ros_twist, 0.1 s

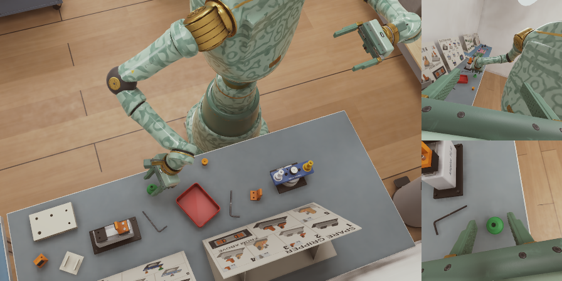R 142 -578 934, -18 -54 -82, -95 31 0, 55. L 326 65 1299, -37 -93 -7, -93 36 9, 110. Base. Camera 530 -770 2288, -25 31 -92, 69 72 5

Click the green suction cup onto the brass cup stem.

right_twist: {linear: {x: 0.000, y: -0.001, z: -0.032}, angular: {x: 0.00, y: 0.00, z: 0.00}}
right_gripper: {position: 0.055}
left_twist: {linear: {x: 0.000, y: 0.000, z: 0.000}, angular: {x: 0.00, y: 0.00, z: 0.00}}
left_gripper: {position: 0.110}
cmd_vel: {linear: {x: 0.000, y: 0.000}, angular: {z: 0.00}}
